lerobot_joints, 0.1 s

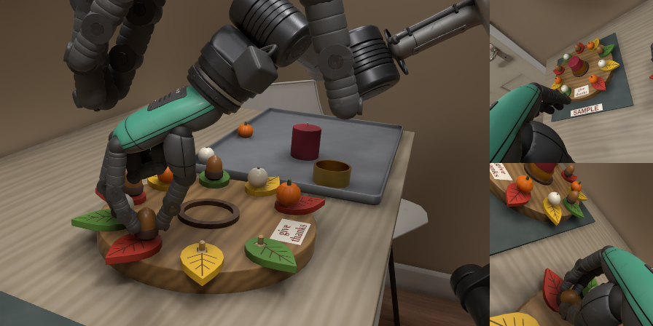R joints 63 13 -66 96 22 -88 60, 530 60 57, 3 -1 -100, 99 11 3, 12, tips 14 34 124, 24 60 125, 5 63 126, -10 43 56, -22 41 51. L joints 58 78 -29 132 71 -87 47, 440 269 232, 0 0 -100, -100 0 0, 96, tips 15 12 123, 21 -106 124, 4 -106 125, -13 -107 122, -28 -104 102. Torso joints 234. Base. Camera 416 530 282, 4 -95 -32, -100 -7 6
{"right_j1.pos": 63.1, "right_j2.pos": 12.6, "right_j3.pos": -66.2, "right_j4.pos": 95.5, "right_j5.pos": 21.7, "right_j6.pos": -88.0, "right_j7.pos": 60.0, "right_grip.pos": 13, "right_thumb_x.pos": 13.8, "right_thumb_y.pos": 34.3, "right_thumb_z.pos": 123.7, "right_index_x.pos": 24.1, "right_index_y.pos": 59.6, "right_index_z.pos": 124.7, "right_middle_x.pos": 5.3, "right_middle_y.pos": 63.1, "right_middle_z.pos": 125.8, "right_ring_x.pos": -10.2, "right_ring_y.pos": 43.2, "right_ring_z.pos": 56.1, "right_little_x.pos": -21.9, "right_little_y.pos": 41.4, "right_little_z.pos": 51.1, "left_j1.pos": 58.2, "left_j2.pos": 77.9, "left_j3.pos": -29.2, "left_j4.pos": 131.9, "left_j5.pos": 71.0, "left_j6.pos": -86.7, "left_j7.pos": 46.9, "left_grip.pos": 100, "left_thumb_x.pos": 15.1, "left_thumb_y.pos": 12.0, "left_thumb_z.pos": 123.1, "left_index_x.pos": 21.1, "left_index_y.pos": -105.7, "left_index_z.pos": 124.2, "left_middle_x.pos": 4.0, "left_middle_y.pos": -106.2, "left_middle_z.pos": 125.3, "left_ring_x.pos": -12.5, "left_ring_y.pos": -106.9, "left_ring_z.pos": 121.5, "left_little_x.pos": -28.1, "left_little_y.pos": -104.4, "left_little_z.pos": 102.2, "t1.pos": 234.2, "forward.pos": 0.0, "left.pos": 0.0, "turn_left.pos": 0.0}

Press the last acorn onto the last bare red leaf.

{"right_j1.pos": 63.2, "right_j2.pos": 12.5, "right_j3.pos": -65.9, "right_j4.pos": 95.2, "right_j5.pos": 22.3, "right_j6.pos": -88.1, "right_j7.pos": 59.7, "right_grip.pos": 1, "right_thumb_x.pos": 17.8, "right_thumb_y.pos": 60.3, "right_thumb_z.pos": 113.2, "right_index_x.pos": 21.6, "right_index_y.pos": 48.6, "right_index_z.pos": 120.7, "right_middle_x.pos": 5.3, "right_middle_y.pos": 48.1, "right_middle_z.pos": 118.8, "right_ring_x.pos": -10.3, "right_ring_y.pos": 43.5, "right_ring_z.pos": 55.7, "right_little_x.pos": -21.2, "right_little_y.pos": 40.6, "right_little_z.pos": 51.4, "left_j1.pos": 58.2, "left_j2.pos": 77.9, "left_j3.pos": -29.2, "left_j4.pos": 131.8, "left_j5.pos": 70.9, "left_j6.pos": -86.7, "left_j7.pos": 46.9, "left_grip.pos": 100, "left_thumb_x.pos": 15.1, "left_thumb_y.pos": 12.0, "left_thumb_z.pos": 123.1, "left_index_x.pos": 21.1, "left_index_y.pos": -105.7, "left_index_z.pos": 124.2, "left_middle_x.pos": 4.0, "left_middle_y.pos": -106.2, "left_middle_z.pos": 125.3, "left_ring_x.pos": -12.5, "left_ring_y.pos": -106.9, "left_ring_z.pos": 121.5, "left_little_x.pos": -28.1, "left_little_y.pos": -104.4, "left_little_z.pos": 102.2, "t1.pos": 234.2, "forward.pos": 0.1, "left.pos": 0.0, "turn_left.pos": 0.0}
